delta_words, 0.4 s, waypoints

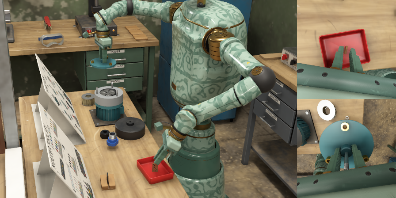R -199 779 1993, 0 100 0, -46 0 89, 27. L 68 918 1334, -50 87 -2, -4 0 100, 16. Base. Camera 979, 2 45 90, 100 -4 0

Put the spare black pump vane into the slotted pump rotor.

R up 2 tipaway 0 close 26 L left 42 up 20 near 18 ccw 23 close 3 B500500500
